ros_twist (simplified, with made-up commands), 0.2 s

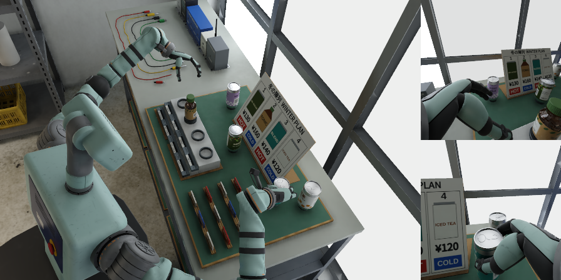R 623 -249 122, 50 50 -71, 71 -71 0, 49, tips 13 13 104, 17 77 107, 3 73 105. L 660 312 176, -18 -69 -70, -97 25 0, 69, tips 13 2 105, 18 -80 105, 4 -80 105. Base. Camera 54 -563 1089, 41 48 -78, 80 -60 4

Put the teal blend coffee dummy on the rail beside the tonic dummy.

right_twist: {linear: {x: -0.019, y: 0.111, z: 0.070}, angular: {x: 0.00, y: 0.01, z: 0.51}}
right_gripper: {position: 0.033}
right_thumb: {thumb_x: 0.000, thumb_y: 0.000, thumb_z: 0.000}
right_index: {index_x: 0.000, index_y: 0.000, index_z: 0.000}
right_middle: {middle_x: 0.000, middle_y: 0.000, middle_z: 0.000}
left_twist: {linear: {x: 0.000, y: 0.000, z: 0.000}, angular: {x: 0.00, y: 0.00, z: 0.00}}
left_gripper: {position: 0.069}
left_thumb: {thumb_x: 0.000, thumb_y: 0.000, thumb_z: 0.000}
left_index: {index_x: 0.000, index_y: 0.000, index_z: 0.000}
left_middle: {middle_x: 0.000, middle_y: 0.000, middle_z: 0.000}
cmd_vel: {linear: {x: 0.000, y: 0.000}, angular: {z: 0.00}}
